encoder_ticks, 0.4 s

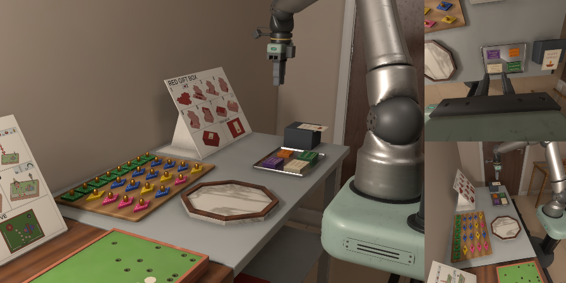R joints 56 26 21 88 -10 68 -33, 447 -353 284, 0 0 -100, -1 -100 0, 26. Torso joints 508. Camera -93 1085 526, 46 -84 -28, -88 -48 1
2685,2339,2284,3049,1939,2824,1673,26,508

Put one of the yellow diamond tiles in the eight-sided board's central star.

2576,2383,2287,3064,1917,2768,1797,26,508
